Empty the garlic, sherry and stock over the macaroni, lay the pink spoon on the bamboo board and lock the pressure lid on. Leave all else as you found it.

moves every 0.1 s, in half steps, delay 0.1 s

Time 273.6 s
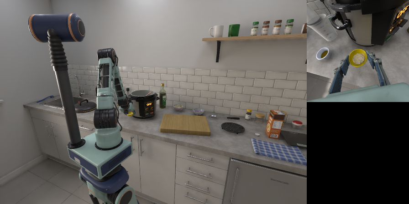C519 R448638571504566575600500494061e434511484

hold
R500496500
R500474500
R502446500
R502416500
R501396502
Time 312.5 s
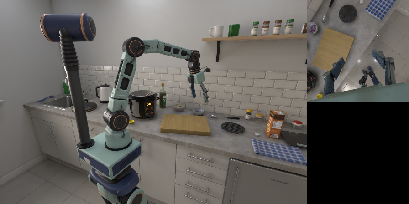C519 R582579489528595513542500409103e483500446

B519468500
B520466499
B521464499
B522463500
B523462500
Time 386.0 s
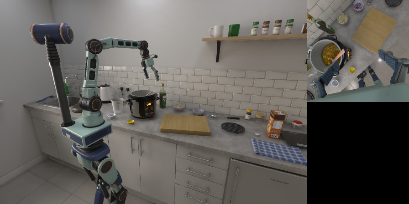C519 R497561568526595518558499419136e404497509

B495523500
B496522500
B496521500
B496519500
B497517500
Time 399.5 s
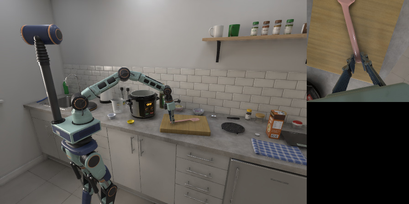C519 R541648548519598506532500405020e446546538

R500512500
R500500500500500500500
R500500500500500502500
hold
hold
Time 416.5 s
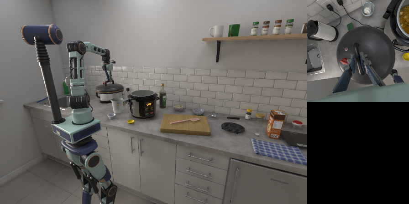C519 R396571632497594534588519456018e373498524

hold
hold
hold
hold
hold
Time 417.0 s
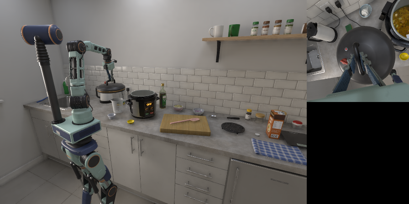C519 R397571632497594534588519456018e373498524

R520494501
R544492507
R570492509498500500500
R582492508498502500500
R589492506
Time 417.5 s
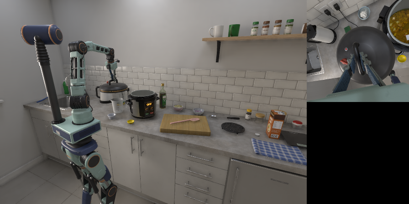C519 R407571633497594533588518456018e375500531

R590490504500504498500e515514541
R589490499
R587492499500504498500
R588492493
R591490490500502500500
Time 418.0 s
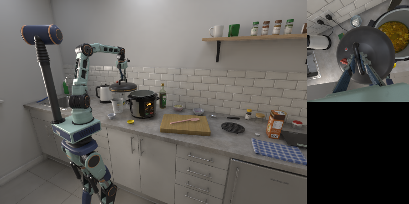C519 R432570634498595532587518454018e382504541

R588490487500502500500
R588492485
R587492482502502499500
R586492478
R585494474
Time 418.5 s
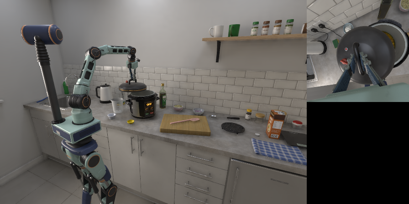C519 R456570630497595533586519453018e395511548

R583496473
R570504474502498500500
R555514479502494500500
R528518486
R506516493
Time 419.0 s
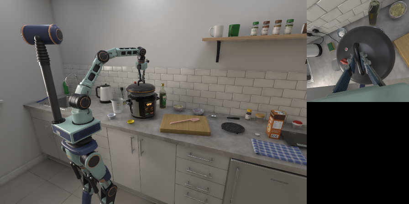C519 R476573624496594533588519456018e407516550

R495512497
R497506497
R500500498
hold
hold
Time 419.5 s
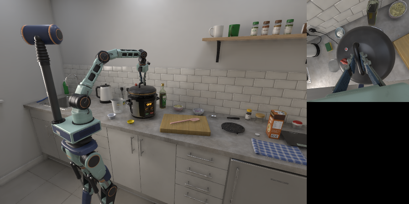C519 R476577624496594533588519456018e406516551

hold
hold
hold
hold
R497492497
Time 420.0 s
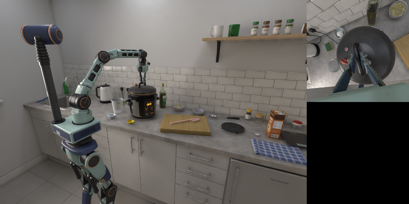C519 R476577624496594533588519456018e406516551

hold
hold
hold
R499496496
R499500496
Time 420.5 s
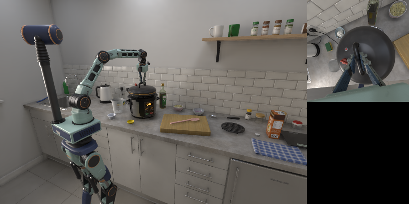C519 R476577624496594533588519456018e406516550

R499504498
R497504497
R497504497
R499502498e496504507
R499504498e498504508
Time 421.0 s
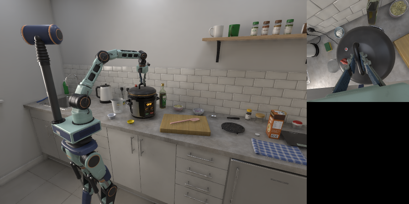C519 R475580624496594533588519456018e405516551

R499506498
R499504496
R499502496
R499502498
R499504498
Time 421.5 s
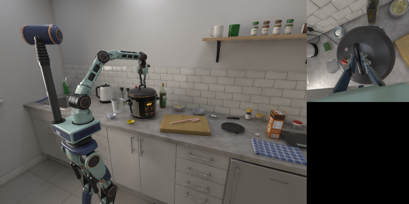C519 R475583624496594533588519456018e405516551

R499504498
R496506499
R496510499
R496516499
R496518499
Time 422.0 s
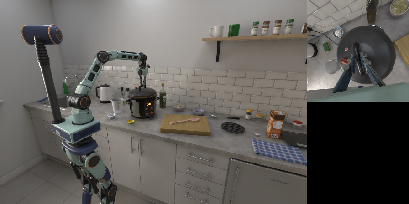C519 R476584624497594533588519456018e405516551

R500494500
R498494500
hold
hold
hold
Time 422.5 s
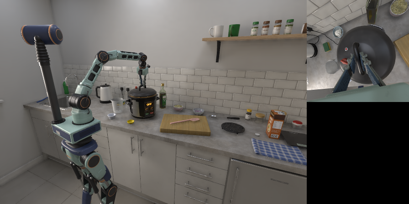C519 R476584624497594533588519456018e405516551

hold
R496494499500506502500
R496494499500516502500
R496494499500522502500
R496494499500526502500
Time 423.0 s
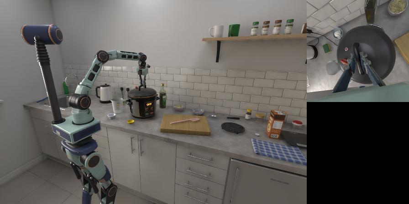C519 R476584624500594533583519447018e403515551

R496494499500528502500
R496494499500530502500
R496494499500530502500
R496494499500530502500
R496494499500528502500
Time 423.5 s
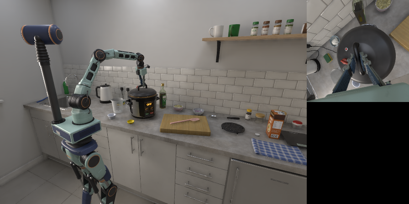C519 R476584623508594533568519429018e398513551

R496494501498526500500
R496494501498524500500
R496494501500522500500
R496494501500518502500
R496494501500516502500
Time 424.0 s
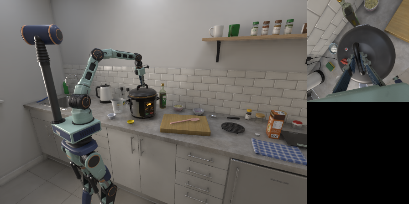C519 R476584623514594530552519417018e394512551

R496494501500514502500
R498494500500498500500
hold
hold
hold
